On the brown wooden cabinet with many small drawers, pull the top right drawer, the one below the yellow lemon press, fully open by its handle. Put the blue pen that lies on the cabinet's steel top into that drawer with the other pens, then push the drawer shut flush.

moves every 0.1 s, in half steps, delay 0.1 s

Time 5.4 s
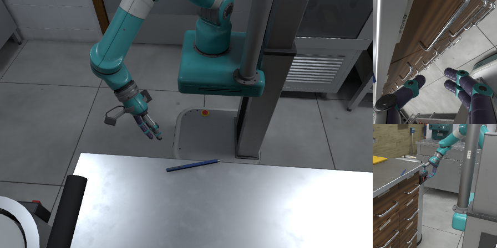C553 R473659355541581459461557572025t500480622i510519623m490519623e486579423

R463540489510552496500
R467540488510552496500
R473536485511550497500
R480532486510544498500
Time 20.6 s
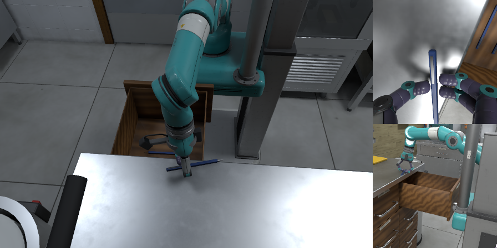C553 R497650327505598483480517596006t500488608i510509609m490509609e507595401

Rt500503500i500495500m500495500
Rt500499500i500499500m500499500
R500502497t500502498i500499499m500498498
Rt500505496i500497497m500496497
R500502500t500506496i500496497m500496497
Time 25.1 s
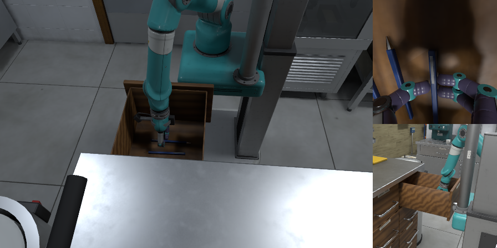C553 R477702380501598482507518598010t500486608i510511609m490510609e490586413

Rt500499500i500503500
hold
hold
R500498500
R500482500
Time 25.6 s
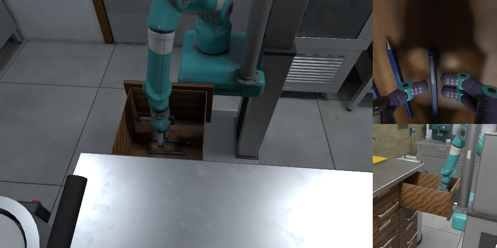C553 R477702380501598482507518598014t500485608i510513609m490514609e490586413

R501460501
R501434504
R500412506499500499500
R499398510496500496500
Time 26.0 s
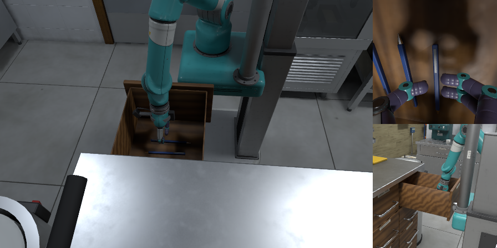C553 R477692380501598482507518598014t500485608i510513609m490514609e493577420

R499392513494498494500
R500392517494498494500
R499394521494498494500
R496402535493496493500
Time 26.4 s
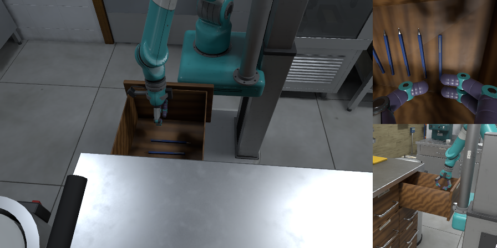C553 R477666384505597476507523597014t500485608i510513609m490514609e500564435

R494416555490496490500
R492442579489496489500
R490470599490496487500
R487488608490496490500
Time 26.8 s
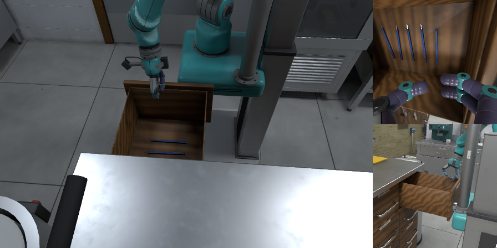C553 R476654397511595470506530595014t500485608i510513609m490514609e505557451

R488502609490496490500
R491520595490496490500
R492542576491496492500
R493570547493498493500
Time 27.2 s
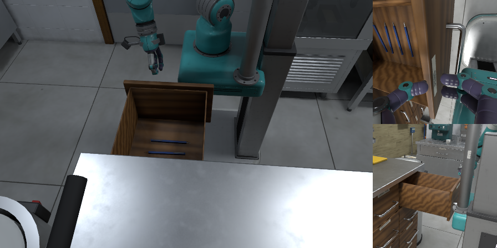C553 R474655418519591462506537593014t500485608i510513609m490514609e503556459

R496592521493498493500
R499594504494498494500
R499582496497498497500
R498552487499500499500
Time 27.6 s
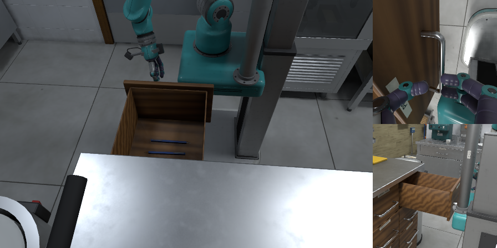C553 R474673422524587458507542591014t500485608i510513609m490514609e483565454

R498526479
R498510467499500501500
R497502452
R495500428497500500500
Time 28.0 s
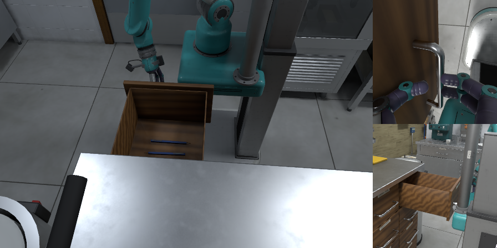C553 R473679416524587457507543590014t500485608i510513609m490514609e480568449

R493500407494500500500
R492500394493500501500
R492500391493500501500t500499501
R493500390493500501500
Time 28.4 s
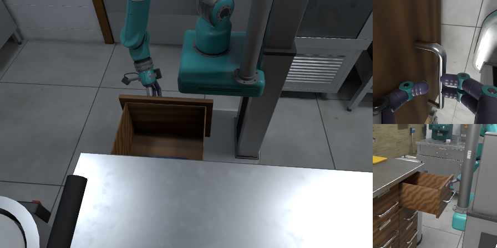C553 R472679397524585454507546588013t500486608i510513609m490514609e481572438

R492498388492500500500
R492498388492500500500
R490498390493500501500
R490500390493502501500
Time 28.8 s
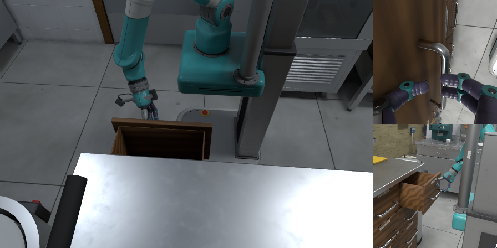C553 R470679370524582449506551586013t500486609i510513609m490514609e482579426

R492500391493502501500t500498500
R492500394493500501500
R493498398493500501500
R493498418493500501500
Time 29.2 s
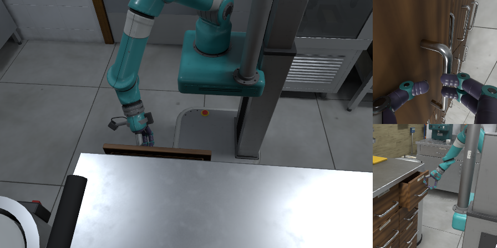C553 R468679350524580446506555584014t500485608i510513609m490514609e483588417

R495498439
R497500463
R498500479
R498500487
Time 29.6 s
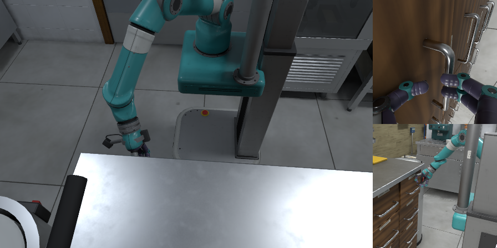C553 R467679339524579444506557582014t500485608i510513609m490514609e483593413

R498500490
R499500493500500500500
R500500494t500498500
R500500494
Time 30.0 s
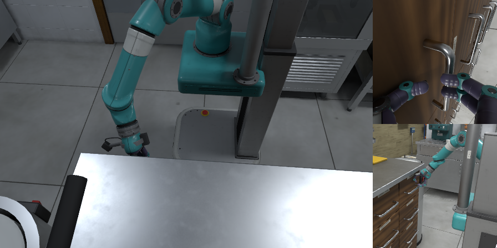C553 R467679337524579443506557582014t500486608i510513609m490514609e483594412

R500500494
R499500493
R499500493
R499502493
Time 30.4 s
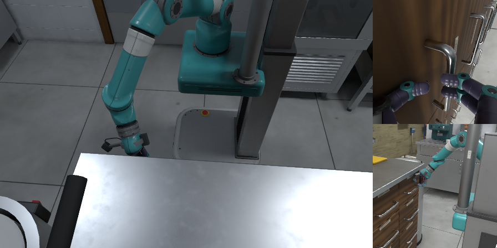C553 R467679337524578442506558581013t500487607i510513609m490514609e483594412

R499502493t500496501
Rt500495501
hold
R500500497t500490502i500504501m500504500
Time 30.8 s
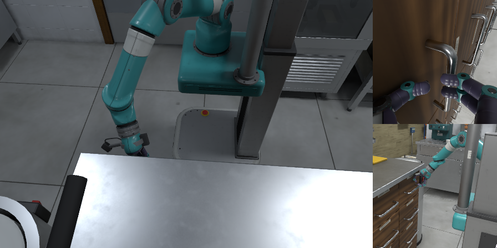C553 R467679336523578442506559581012t500487607i510513609m490514609e483594412

R500492517t500480500i500513500m500512500
R503480540t500471502i500521505m500520505
R505464564t500465506i500517506m500517506
R506452576t500485507i500511505m500511505
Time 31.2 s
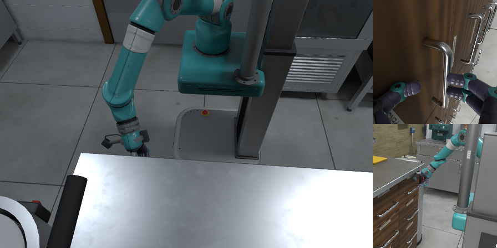C553 R468676342523579443506558582046t500467610i510528612m490527612e484588416

R505440575t500495505i500507504m500507504
R505442566t500507502
R503454551t500507501
R505468535m500501500
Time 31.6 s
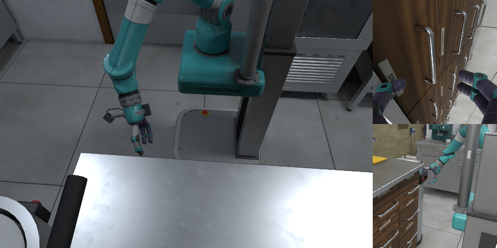C553 R468664356523579443506558582065t500458616i510537617m490537617e487575427

R502486518
R500496506
R500500503500500500500
hold
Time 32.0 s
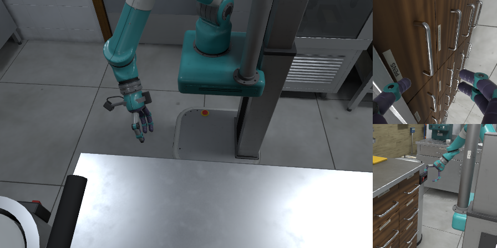C553 R469661359523579443506557582062t500462616i510538617m490538617e488573429

R500500500
hold
hold
hold
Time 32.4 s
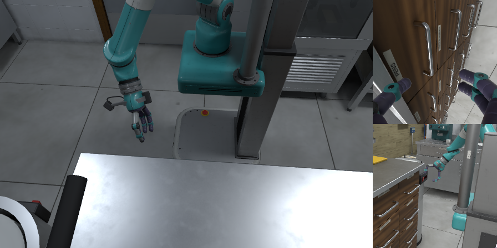C553 R469661359523579443506557582062t500462616i510538617m490538617e488573429

hold
hold
hold
hold
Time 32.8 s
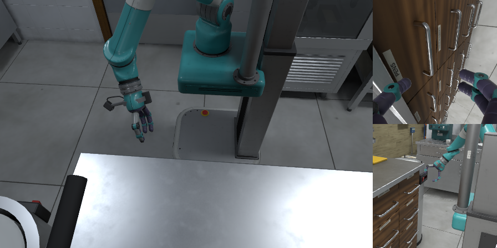C553 R469661359523579443506557582062t500462616i510538617m490538617e488573429

hold
hold
hold
hold
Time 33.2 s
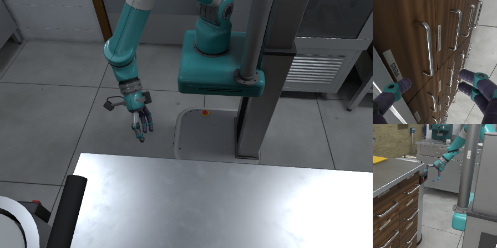C553 R469661359523579443506557582062t500462616i510538617m490538617e488573429

done
